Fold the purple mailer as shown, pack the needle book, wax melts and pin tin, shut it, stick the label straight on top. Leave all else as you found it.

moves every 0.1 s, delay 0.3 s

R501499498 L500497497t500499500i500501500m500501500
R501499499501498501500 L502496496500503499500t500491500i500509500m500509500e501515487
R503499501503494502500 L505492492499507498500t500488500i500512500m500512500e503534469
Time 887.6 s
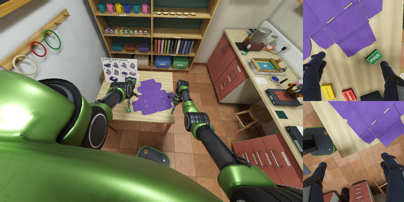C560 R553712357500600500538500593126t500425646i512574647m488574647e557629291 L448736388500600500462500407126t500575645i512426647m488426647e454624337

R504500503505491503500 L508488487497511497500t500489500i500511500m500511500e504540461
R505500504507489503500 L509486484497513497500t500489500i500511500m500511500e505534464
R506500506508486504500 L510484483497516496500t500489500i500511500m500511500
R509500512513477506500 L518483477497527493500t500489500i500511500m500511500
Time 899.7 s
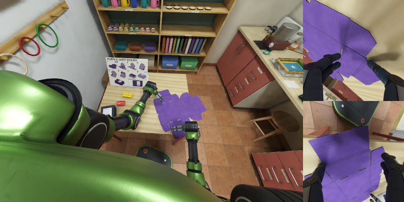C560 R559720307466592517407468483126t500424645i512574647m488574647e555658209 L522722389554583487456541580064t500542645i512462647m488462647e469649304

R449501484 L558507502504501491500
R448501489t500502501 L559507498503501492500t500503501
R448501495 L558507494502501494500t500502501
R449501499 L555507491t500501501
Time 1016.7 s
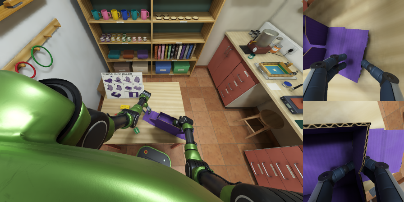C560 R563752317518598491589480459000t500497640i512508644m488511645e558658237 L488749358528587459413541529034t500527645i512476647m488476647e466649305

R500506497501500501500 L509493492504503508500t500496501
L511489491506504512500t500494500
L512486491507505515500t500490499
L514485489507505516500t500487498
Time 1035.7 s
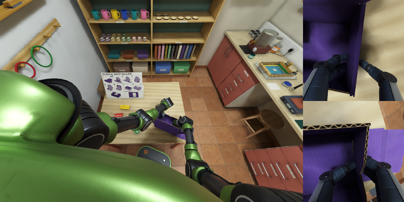C560 R563752317518598492589481459000t500498640i512511643m488511644e558658237 L519747346501596471409513539020t500518643i512482646m488480646e485646300

L500497500497498493500i500513495m500511497
L500497500496498493500t500488495i500514494m500512496
L500498500497498493500i500515494
L500501500499499497500t500487495
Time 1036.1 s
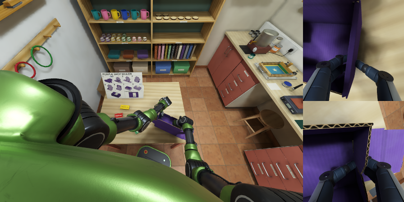C560 R563752317518598492589480459000t500499640i512511643m488512644e558658237 L518746346507595469409519537006t500511641i512488645m488488644e482648299

L501504500501501502500
L501506499503502506500
L502507499504503508500
L502508499504503509500
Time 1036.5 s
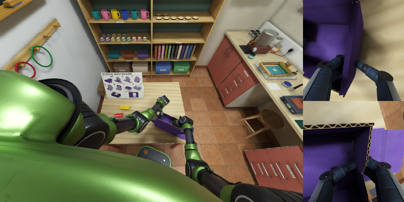C560 R563752317518598492589480459000t500499640i512511643m488512644e558658237 L519745346514593466410526535005t500511641i512489645m488489645e480649299

L502508499504503509500
L502508499504502509500
L502509498504502508500
L502509498503502506500
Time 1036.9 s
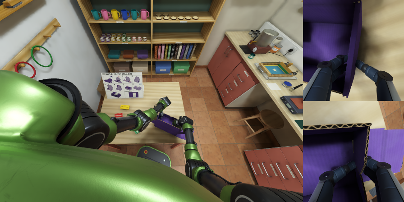C560 R563752317518598492589480459000t500499640i512511643m488512644e558658237 L518748346506595469409518538005t500511642i512490645m488489645e484647301

L501508499
L501505499
L500501499500500499500
hold
